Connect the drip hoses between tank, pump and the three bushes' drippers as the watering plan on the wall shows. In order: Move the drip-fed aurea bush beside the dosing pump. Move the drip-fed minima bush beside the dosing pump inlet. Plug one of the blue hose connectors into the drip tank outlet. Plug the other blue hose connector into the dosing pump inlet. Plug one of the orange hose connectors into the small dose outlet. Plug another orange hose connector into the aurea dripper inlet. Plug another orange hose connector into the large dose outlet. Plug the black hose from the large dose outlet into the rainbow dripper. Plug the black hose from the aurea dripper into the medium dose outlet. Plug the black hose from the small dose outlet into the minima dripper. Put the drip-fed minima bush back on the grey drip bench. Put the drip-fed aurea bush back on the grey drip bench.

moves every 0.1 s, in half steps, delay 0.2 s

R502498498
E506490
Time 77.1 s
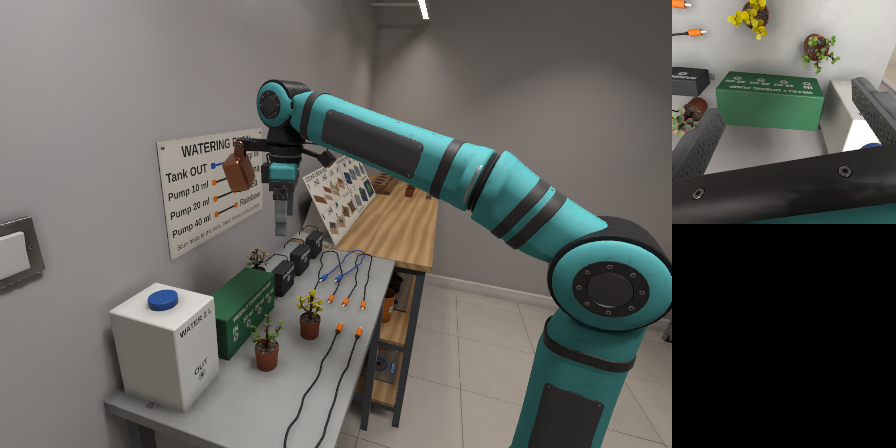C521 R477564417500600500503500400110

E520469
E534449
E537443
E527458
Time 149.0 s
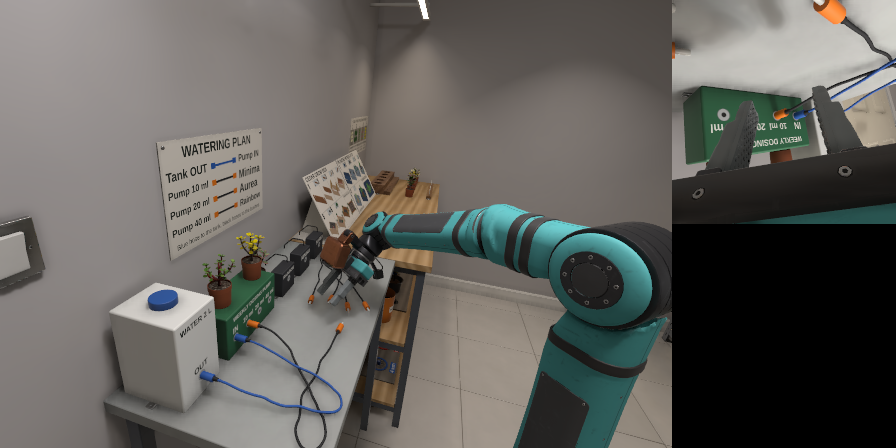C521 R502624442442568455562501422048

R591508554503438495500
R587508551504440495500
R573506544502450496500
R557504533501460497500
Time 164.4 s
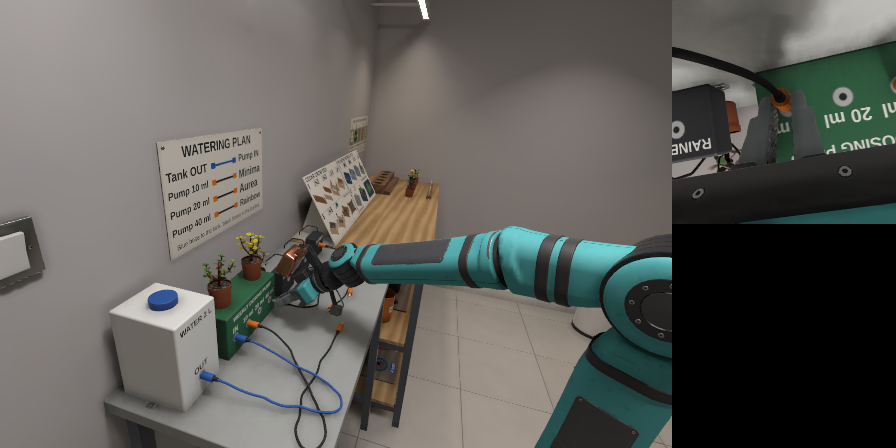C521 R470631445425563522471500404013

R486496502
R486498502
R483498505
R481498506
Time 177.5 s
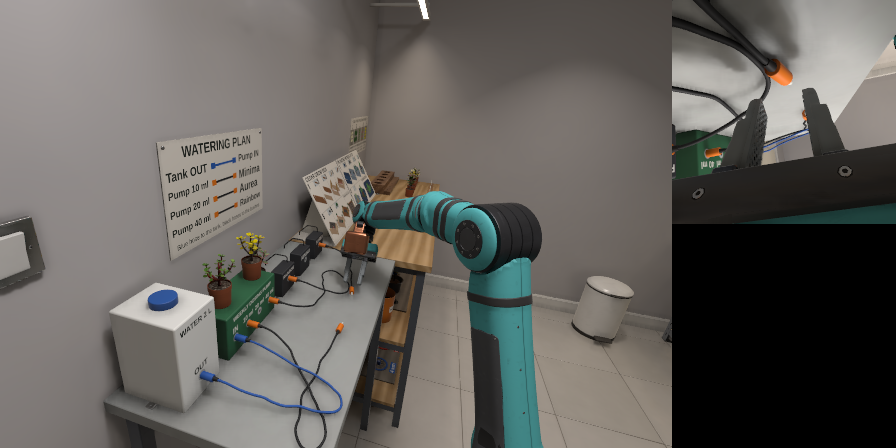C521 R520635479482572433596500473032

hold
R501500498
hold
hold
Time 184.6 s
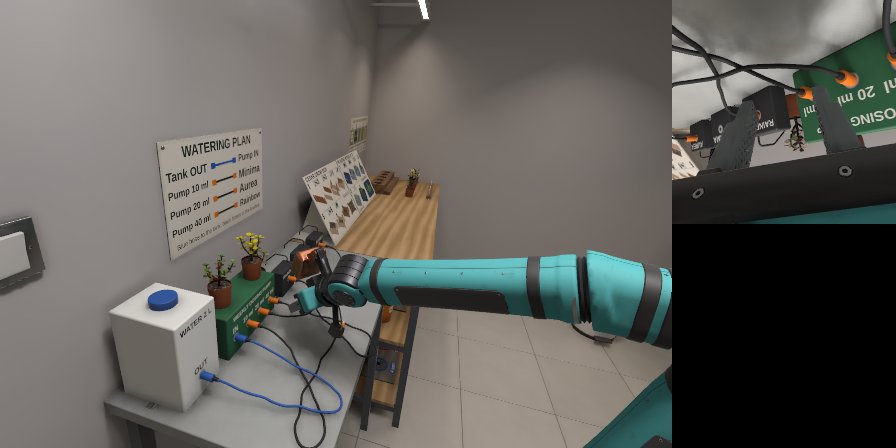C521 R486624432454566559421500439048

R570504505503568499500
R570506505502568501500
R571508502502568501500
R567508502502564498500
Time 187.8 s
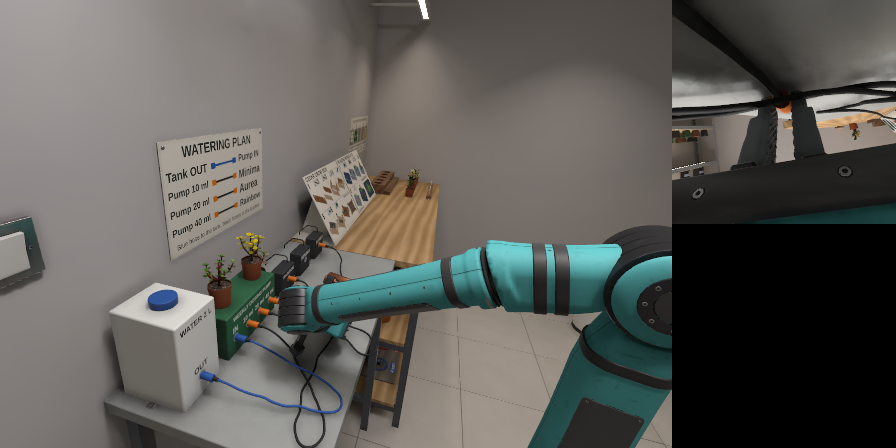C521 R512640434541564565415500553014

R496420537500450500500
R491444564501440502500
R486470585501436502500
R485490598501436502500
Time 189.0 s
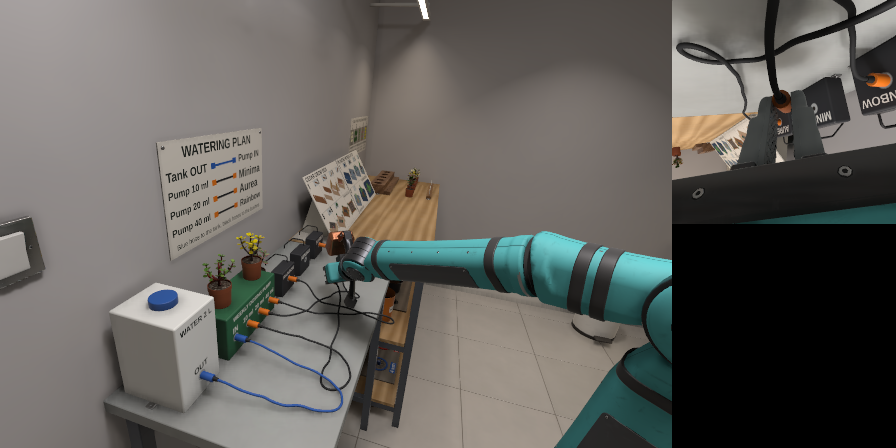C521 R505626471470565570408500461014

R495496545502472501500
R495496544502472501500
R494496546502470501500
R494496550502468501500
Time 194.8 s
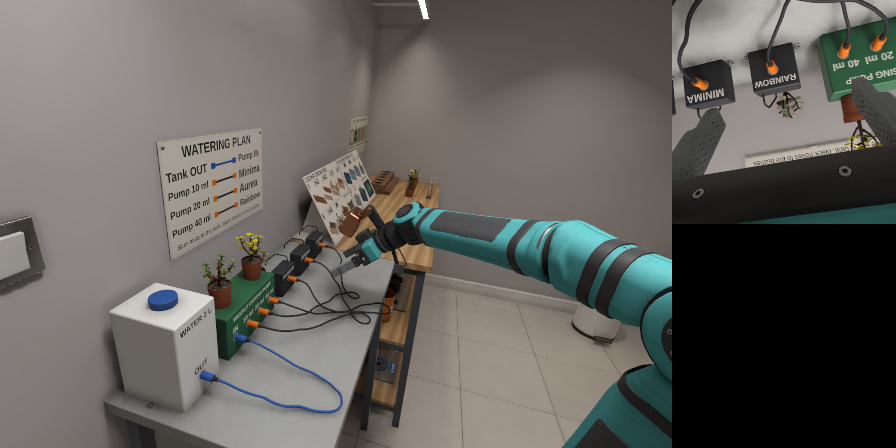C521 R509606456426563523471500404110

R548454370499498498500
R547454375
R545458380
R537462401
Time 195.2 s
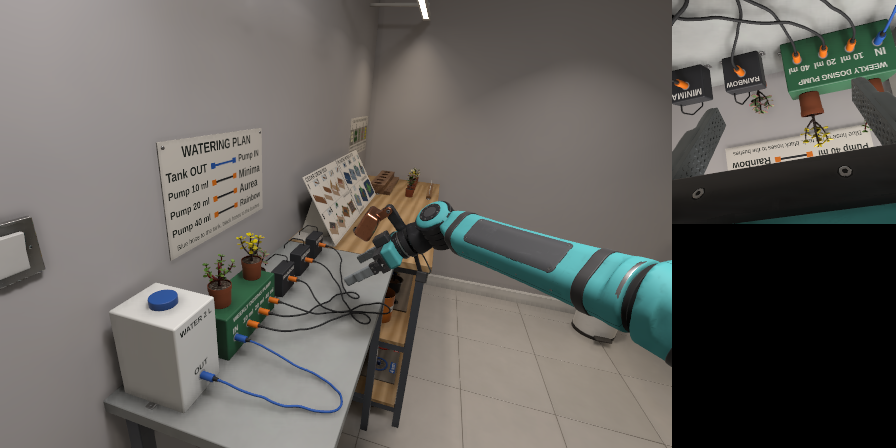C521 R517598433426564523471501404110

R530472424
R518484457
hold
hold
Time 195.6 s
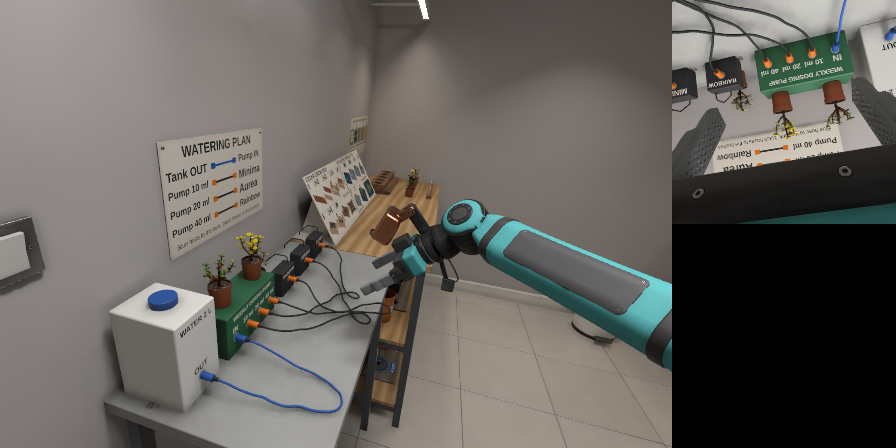C521 R524591414426564523471501404110

hold
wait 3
R501500504
hold
hold
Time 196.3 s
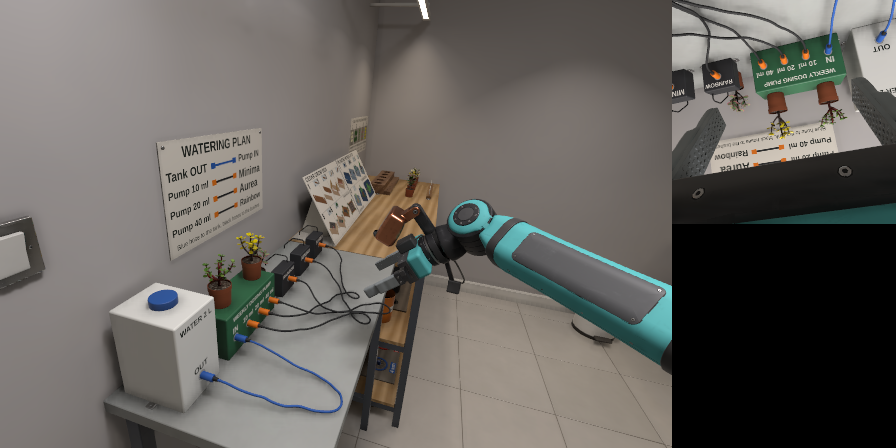C521 R525591411427564522472501404110

R501498502
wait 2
E500491
E500468
E500437
E500415
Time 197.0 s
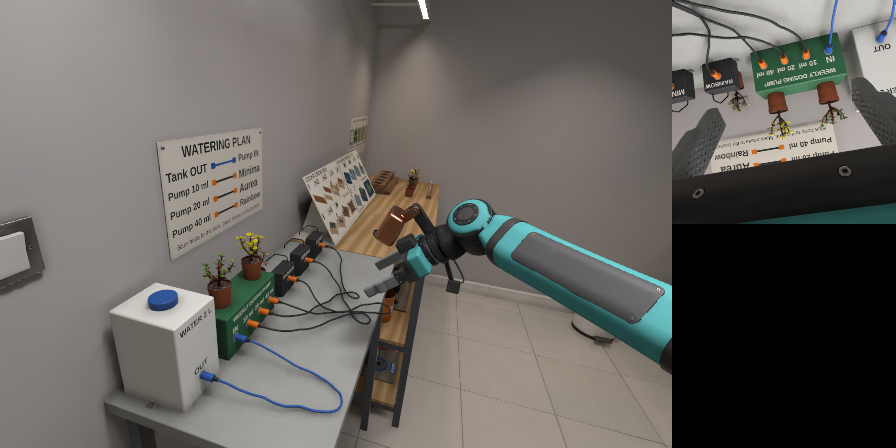C521 R525591412427564522472501404110

E500411
E500431
hold
hold
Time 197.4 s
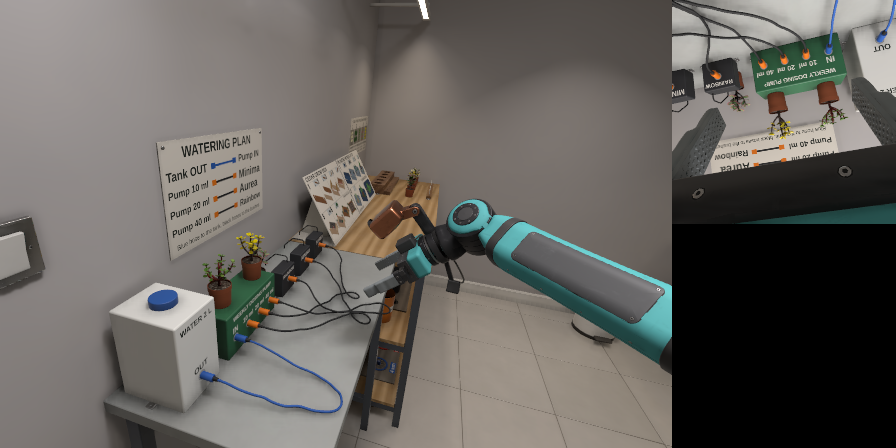C521 R525591412427564522472501404110

hold
hold
hold
hold
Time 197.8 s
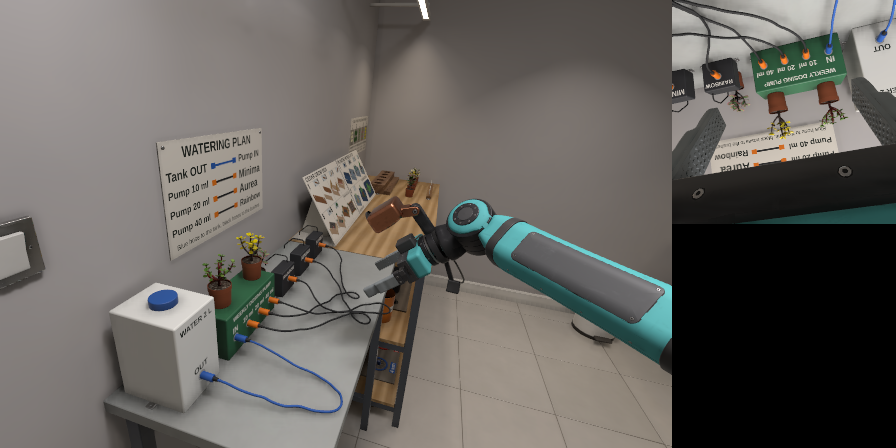C521 R525591412427564522472501404110

hold
R471504502501500502466
R438508502
R405512503499500504500
R388514502500500506500
R371516501502500508500
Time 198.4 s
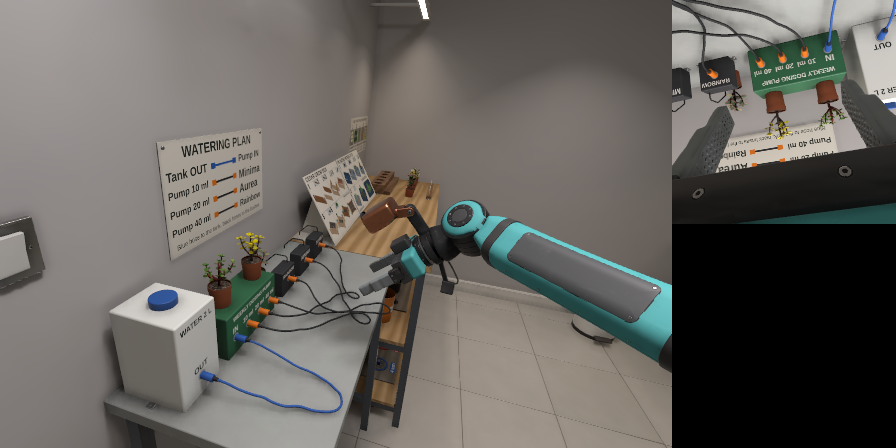C521 R520591412426564522471501404083

R356518501503500510500
R348518502503500511500
R344518501503500511500
R343518499503498511500
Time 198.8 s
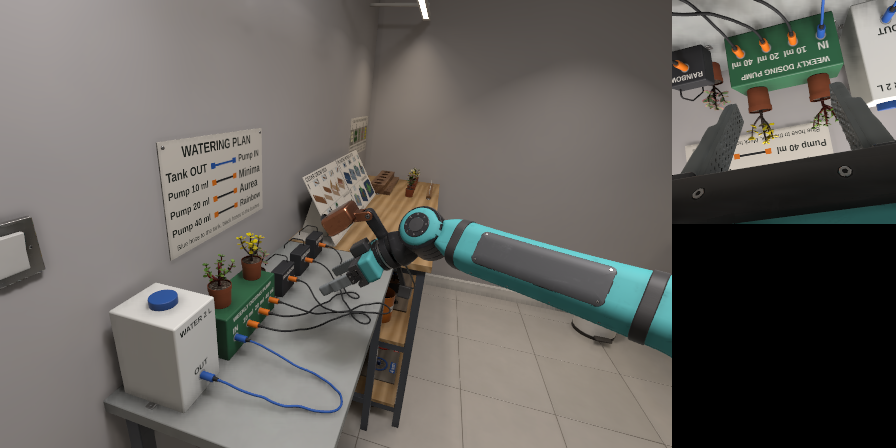C521 R498594412424561523471500404076

R345518499503498510500
R362518500501498510500
R387512500502500508500
R427506499502500506500
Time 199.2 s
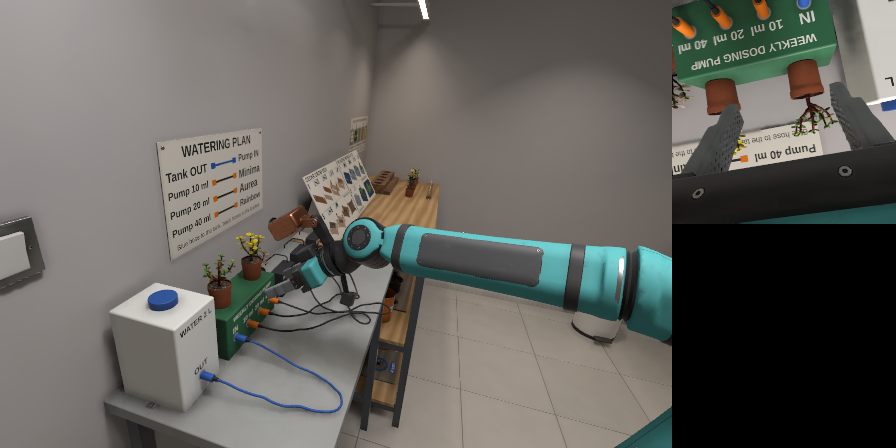C521 R470598412421556524471500404076

R464500498
hold
hold
hold
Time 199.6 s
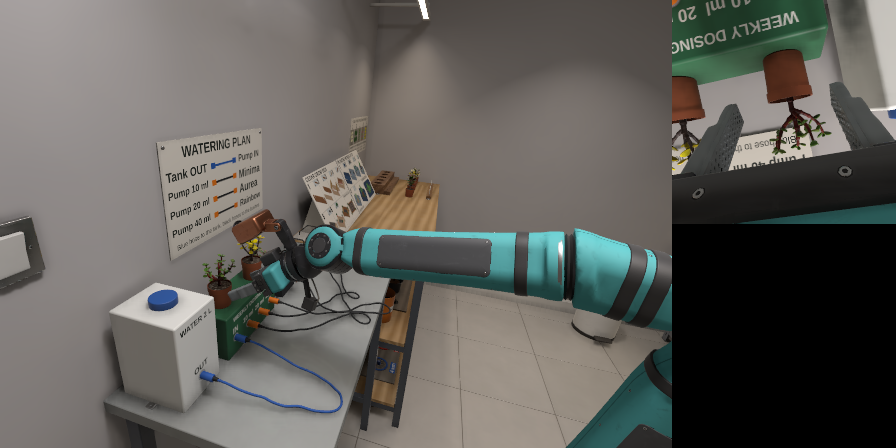C521 R454600412419554524471500404076

hold
hold
hold
R503498497
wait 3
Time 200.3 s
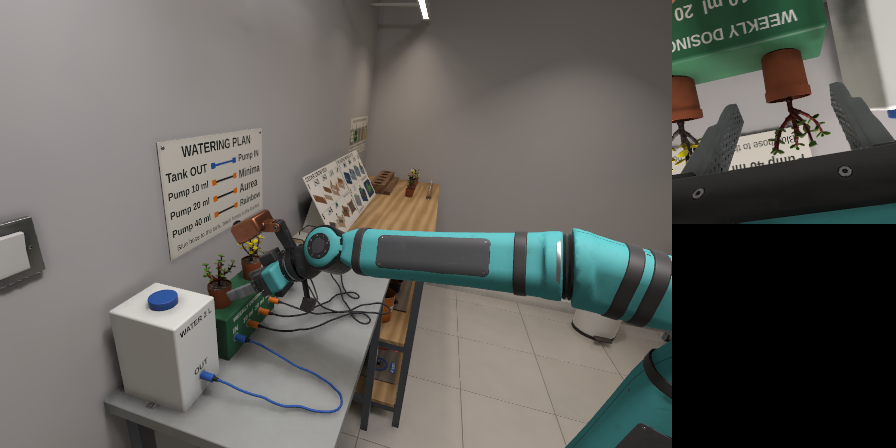C521 R454600412419553524472500404076

R498498501
R483506505
R464514511
R446522516
R441524520
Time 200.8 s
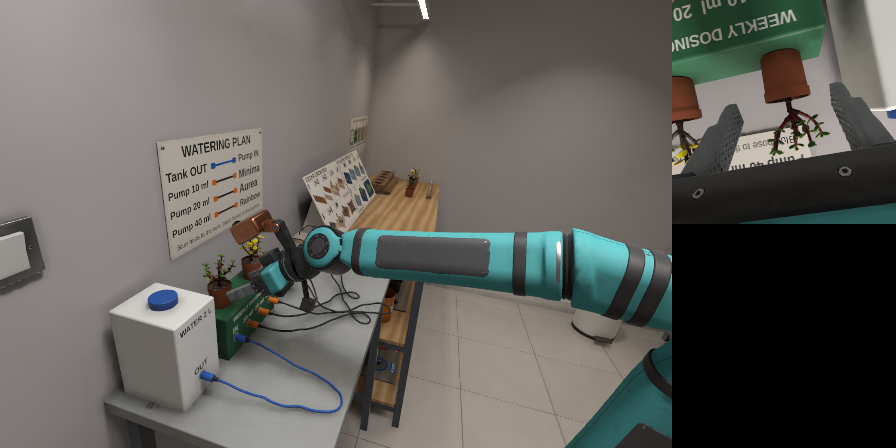C521 R453600412419553524472500404076

R444524517
R452520514
R471510509
R487504504
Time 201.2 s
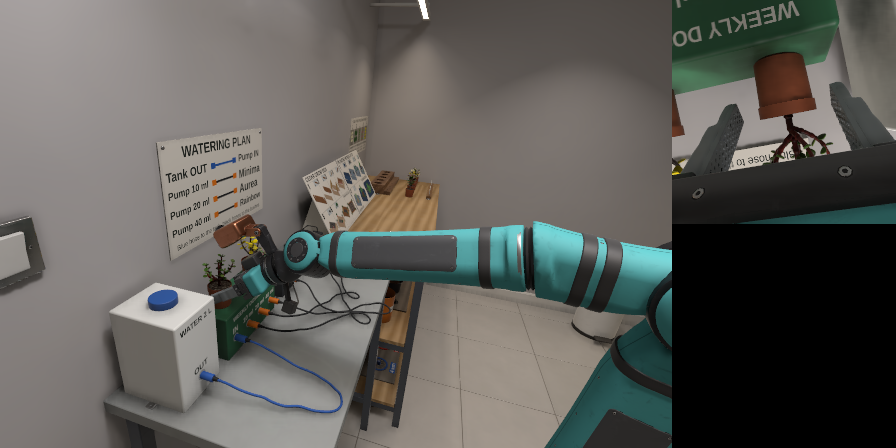C521 R445604415419554524472500404076

hold
hold
R502498499501500502463
hold
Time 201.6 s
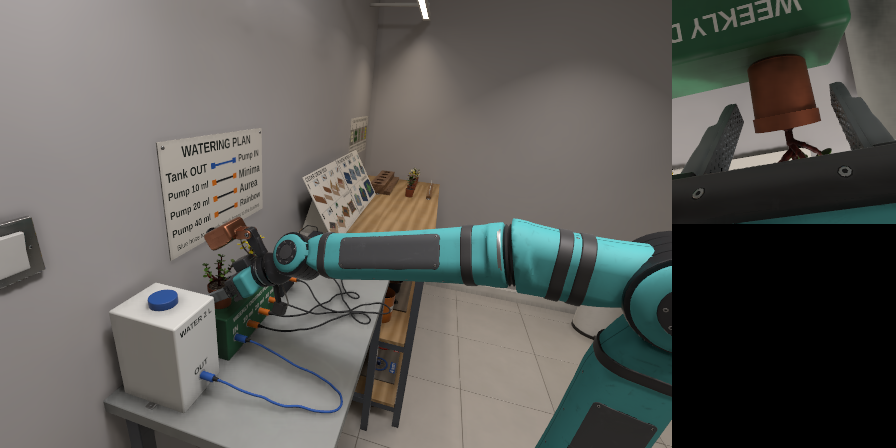C521 R439607417419553524472500404076

hold
hold
R503494497
R510474493
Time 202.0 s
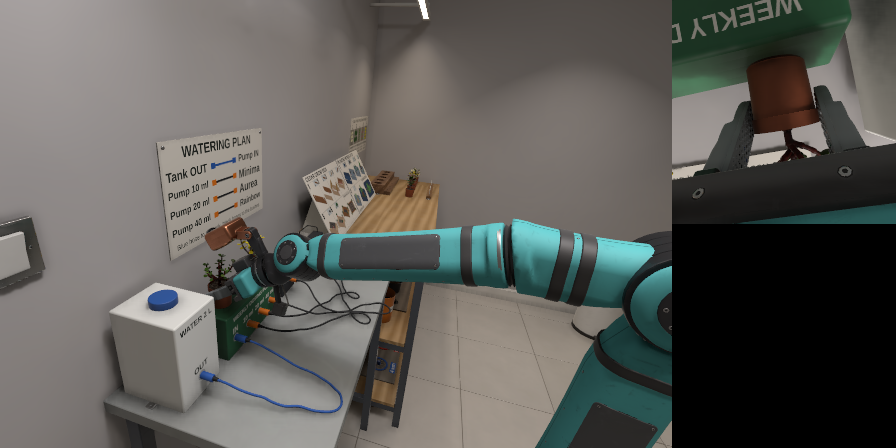C521 R439607417419553524472500404051

R522456483
R547456463
R572474441
R587492428
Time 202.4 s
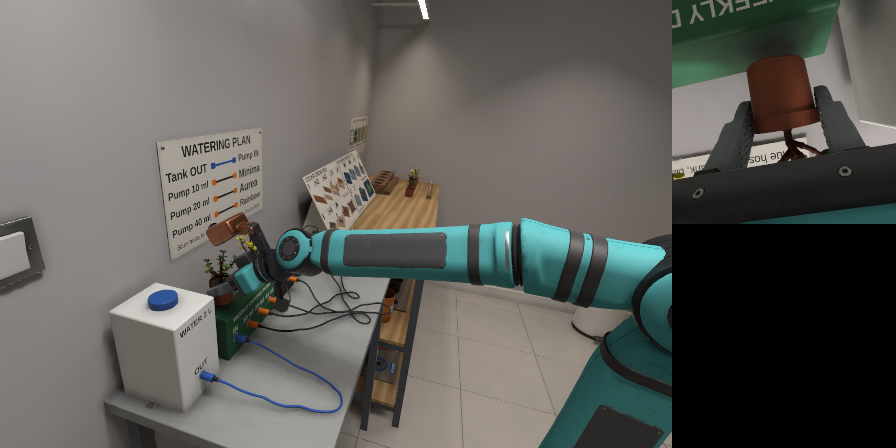C521 R441603415419553524472500404051

R592506425
R583530429
R573554438
R554582450
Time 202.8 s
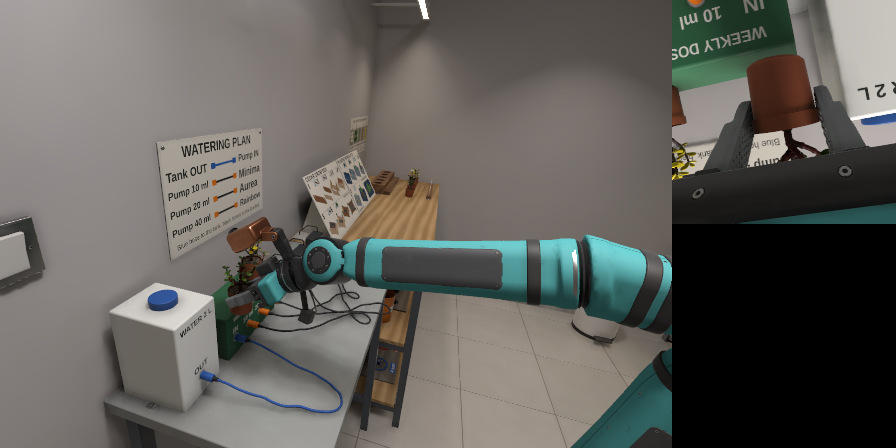C521 R456602403418552525471500404051

R539596463
R524594476
R516582483
R511570488
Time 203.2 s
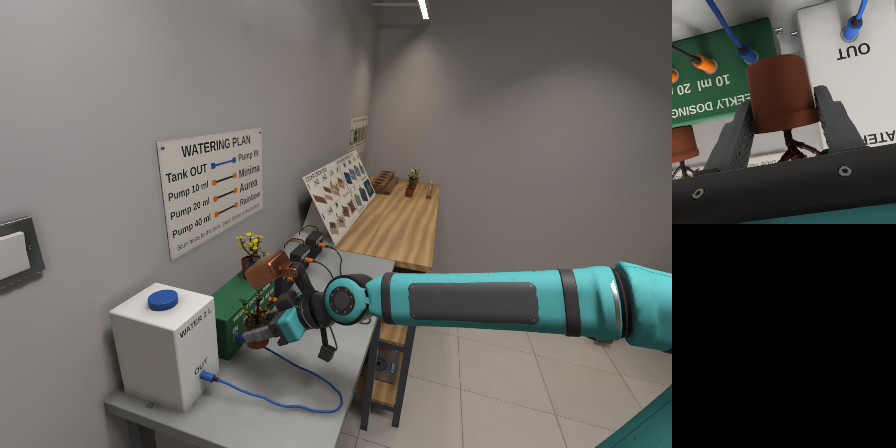C521 R465616394418552524471500404051

R508560493
R506552498
R504546499
R502528501
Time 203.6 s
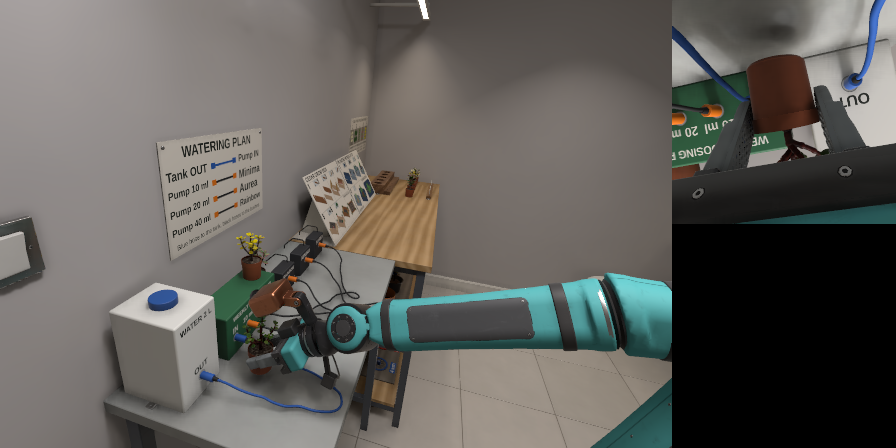C521 R467629392419553524472500404051

hold
R502500501
hold
R502498499
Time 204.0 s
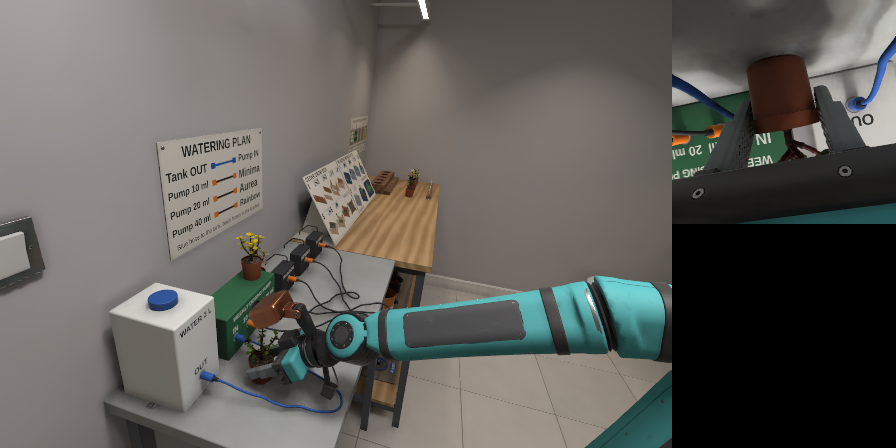C521 R467634392419553524472500404051

R502498499500500500514
hold
hold
hold
R506496498
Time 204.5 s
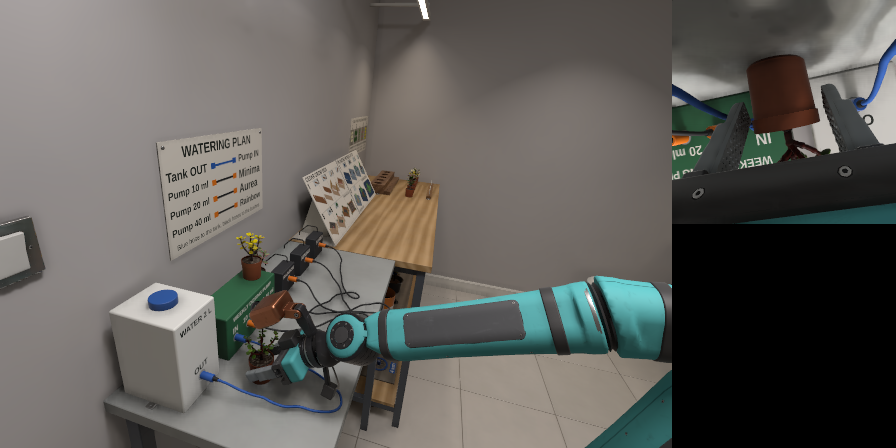C521 R467634392419553524472500404065

R527490492499500498500
R552484487498500494500
R580474483498498492500
R592470487497496490500
R577470507498488492500
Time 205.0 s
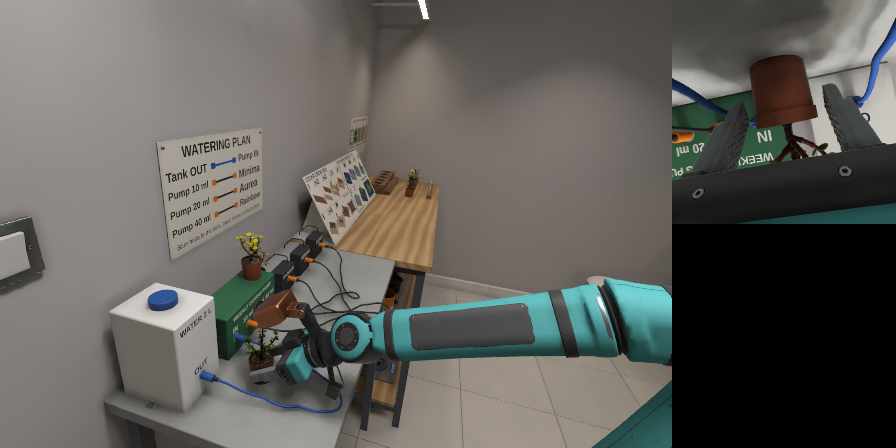C521 R471633391419554524472500404065

R551472527499482496500
R530472544499478498511
R529470553500474500500
R534468559500472502500
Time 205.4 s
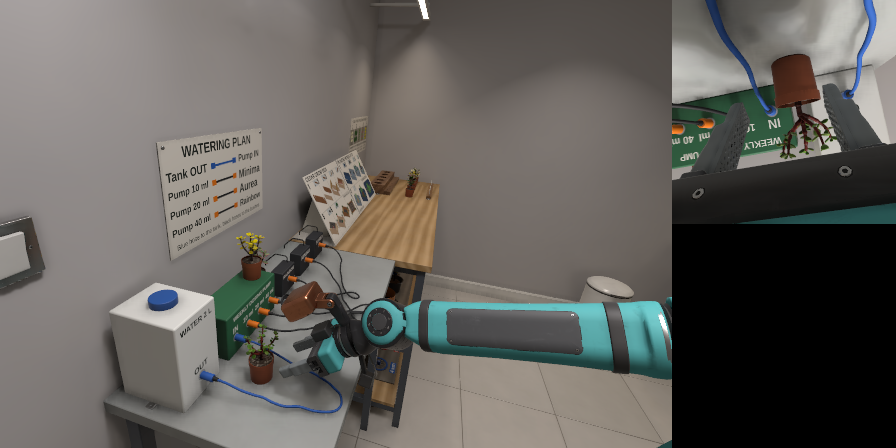C521 R484628391421558518478500403065

R536466565501470504500
R526460578500464504500
R513456593498460502500
R498454608498456502500
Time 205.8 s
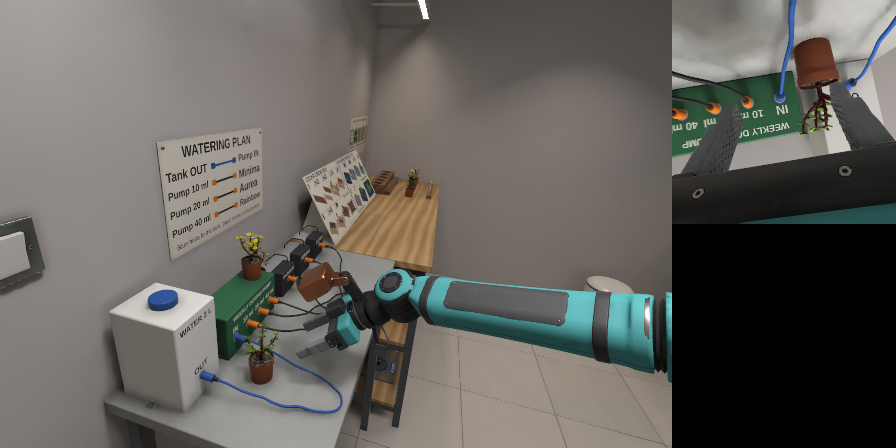C521 R490623401418557505494500400076

R486452617498454502500
R471454621500454502500
R458454620500456502500
R444458617498460501500
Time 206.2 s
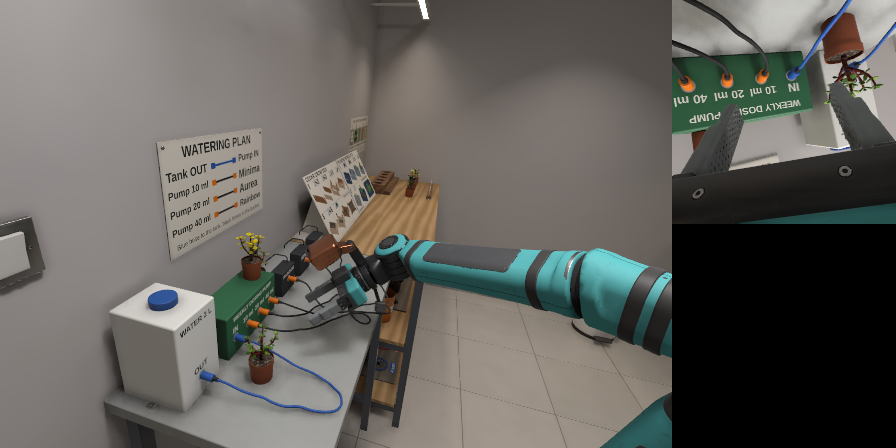C521 R491616416418556486517500401076

R432462612497462503500
R425464607497464503500
R428464603499464502500
R441466591499468502500
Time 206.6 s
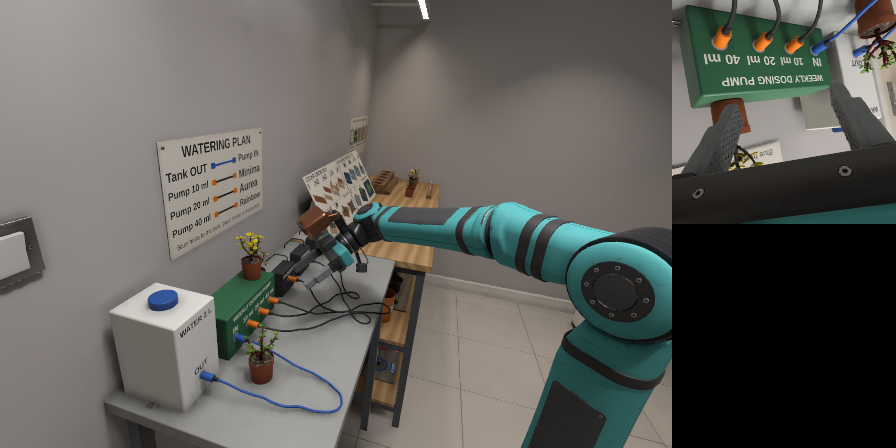C521 R482607440425554462545500411076

R458472575499474502500
R476480547499482502500
R490490523
hold
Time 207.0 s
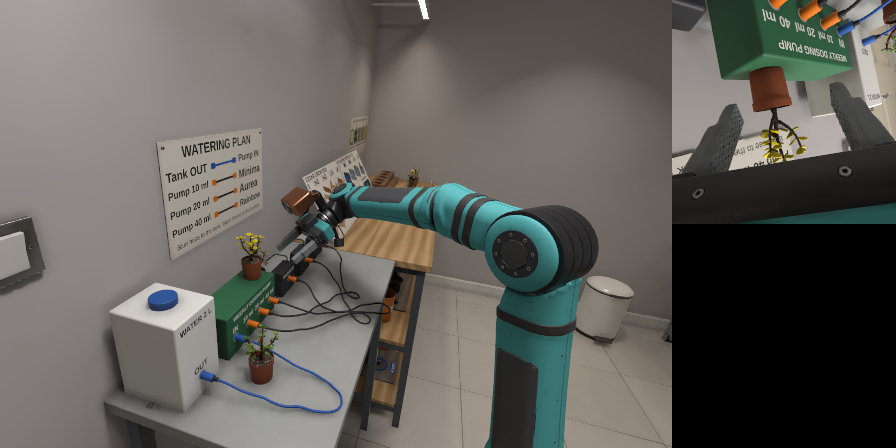C521 R471601457433553448562500421076

hold
hold
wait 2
R501496496
hold
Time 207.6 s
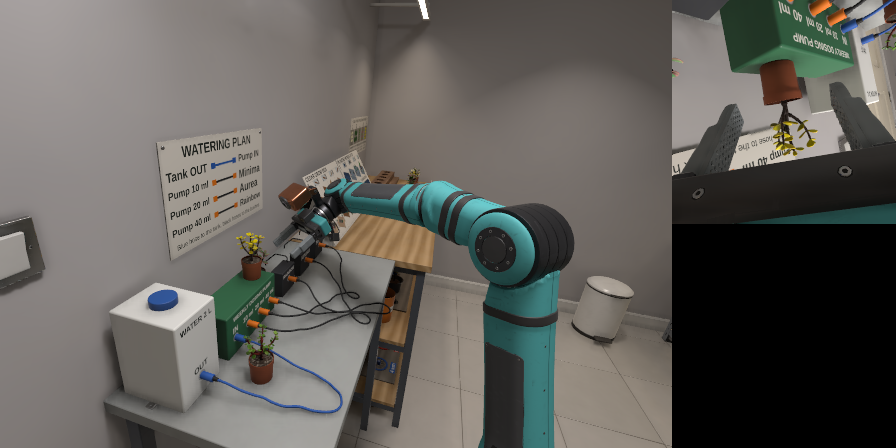C521 R470600460436553445565500424076

hold
hold
R480502486
R461506475
R443510465
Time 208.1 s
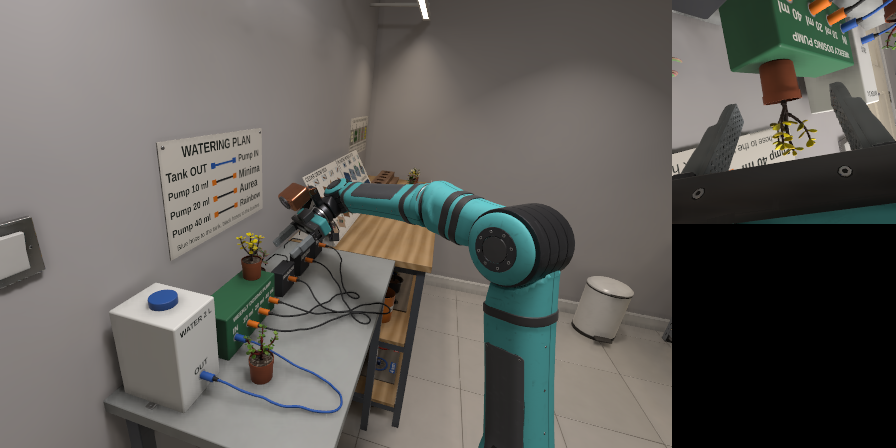C521 R470600460435553445565500424076

R440510462
R439514458
R443518456
R450520457
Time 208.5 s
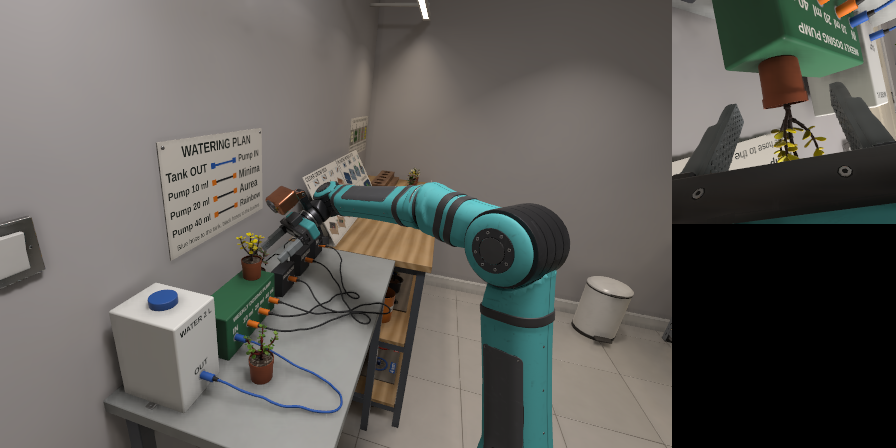C521 R461602455436553445565500424076

R460518463
R477512475
R490504487
hold
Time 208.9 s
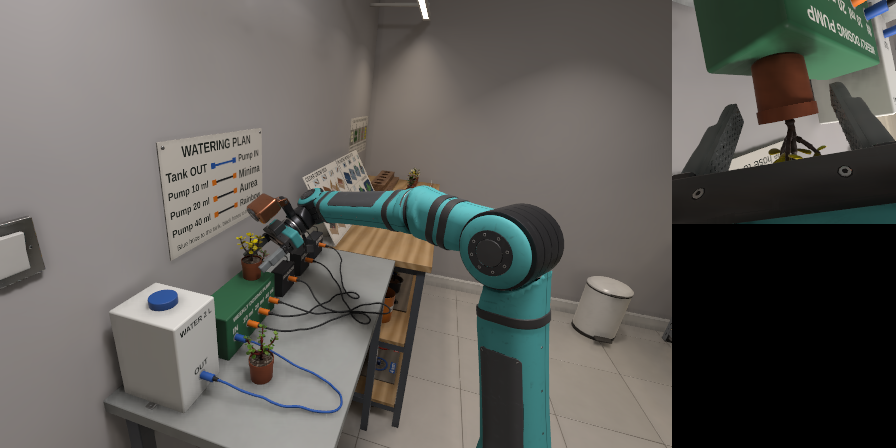C521 R452605448436553445565500424076

hold
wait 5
R503496500500500500463
hold
hold
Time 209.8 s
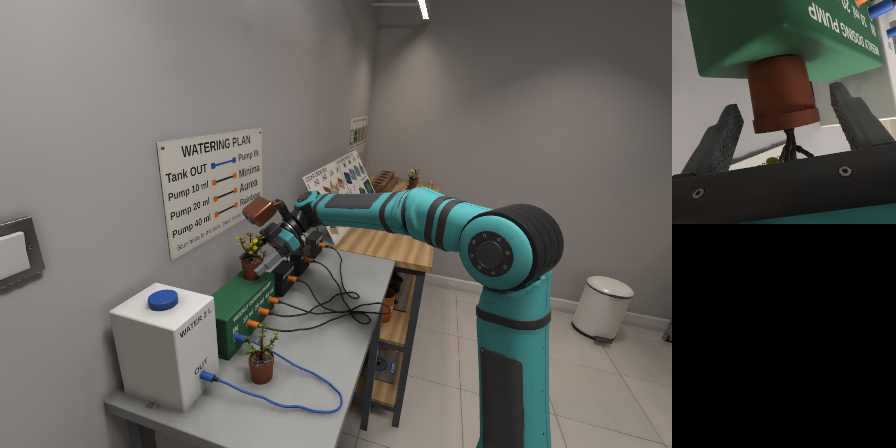C521 R450607446436553445565500424076

R503496497
hold
hold
R503484497500502500500
R507462495500508500500
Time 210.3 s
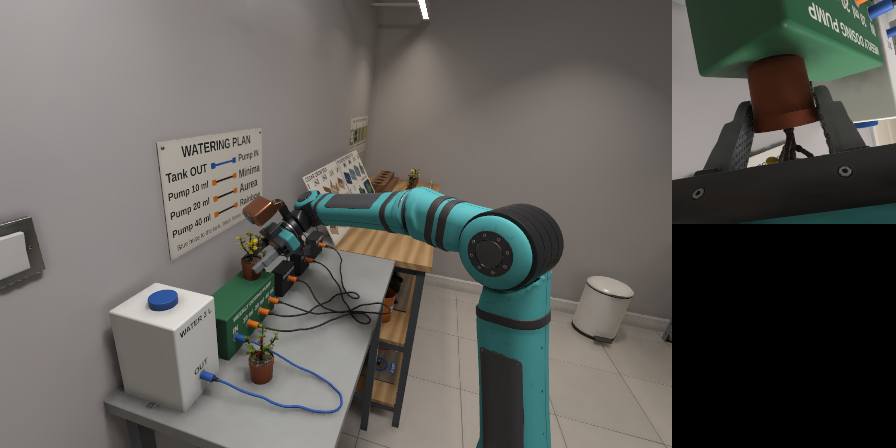C521 R450607446436553445565500424051

R515454492500518500500
R526466485502532501500
R533484480502544501500
R538494478502550501500
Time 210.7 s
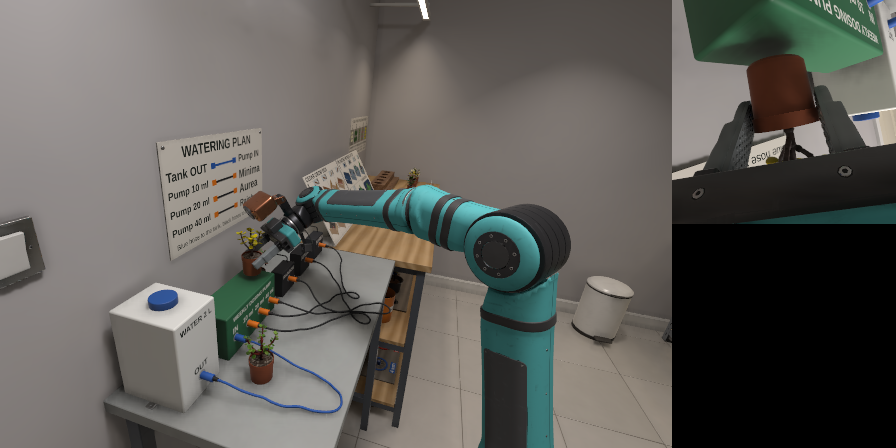C521 R450602446433553448561499421051

R540496480500552500500
R539498479500552500500
R539498479500552500500
R538498478502552501500
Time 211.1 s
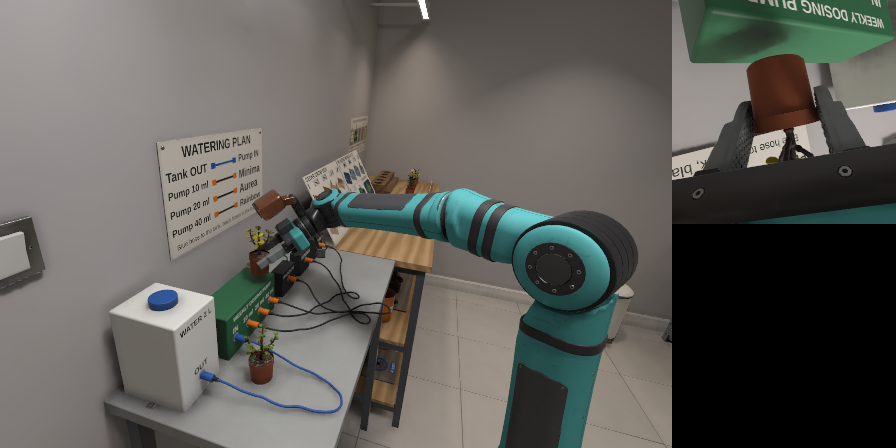C521 R456600443421553468537500407051

R539498480502552500500
R541498480502552500500
R541498478500552500500
R542498479500554500500
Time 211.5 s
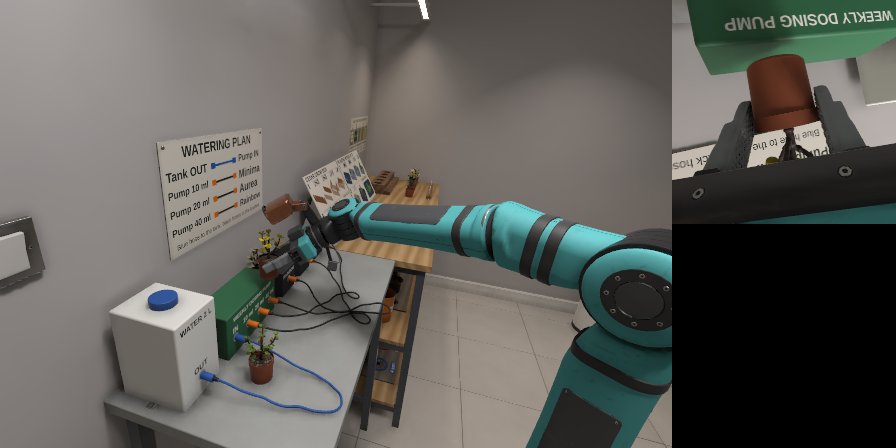C521 R463601439415553495506500400051

R540498478500554498500
R541498478502552498500
R538496479502548499500
R534496483502542499500
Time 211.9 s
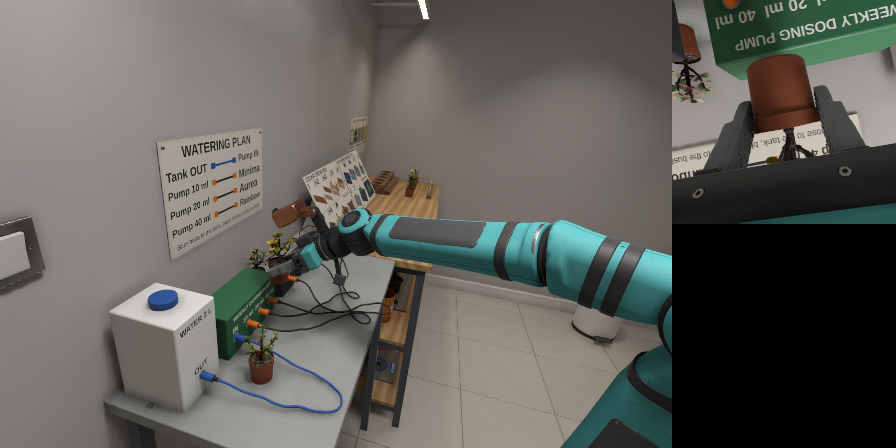C521 R470601436418553522474499404051

R530496484500538500500
R527496486500534500500
R527496486501532502500
R527500487501532502500
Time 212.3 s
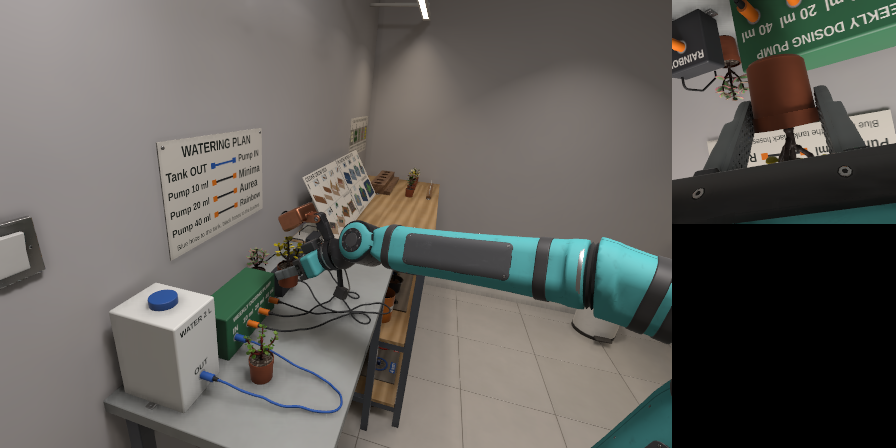C521 R476601433428554543449500414051

R529504486500534500500
R536516484500534500500
R546542477501530501500
R555570473501524501500
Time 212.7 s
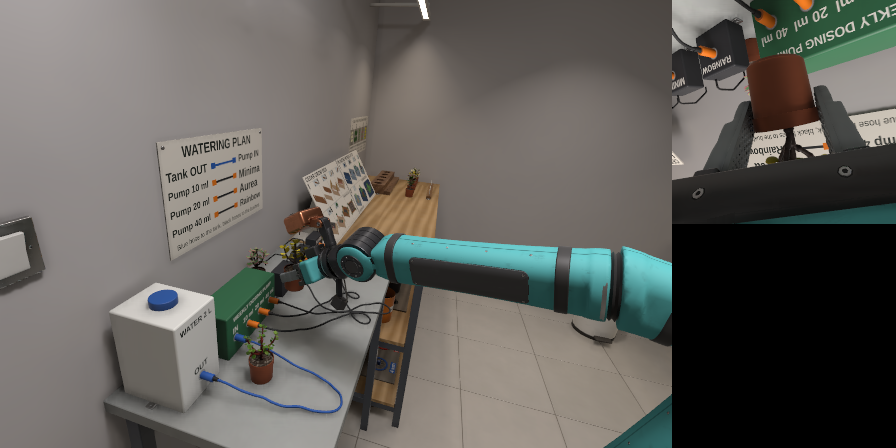C521 R480601430437553557433500426051

R555588472
R549592473
R538584479
R529570482
